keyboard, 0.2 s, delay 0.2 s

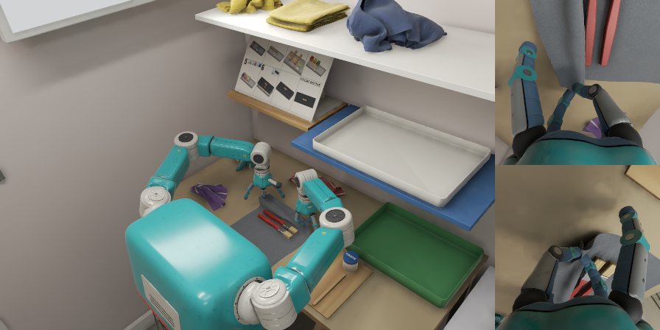R 134 1124 1128, 0 100 0, -92 0 -39, 0, tips 0 -1 120, 76 0 122, 0 11 119, -76 0 122. L -23 1085 1251, 0 100 0, -4 0 -100, 0, tips 0 -2 121, 75 0 122, 0 -14 121, -75 0 122. Base. Camera 1153, -5 59 80, 100 8 0

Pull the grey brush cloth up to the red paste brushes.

R> a5 r8 s7 L> a3 s3
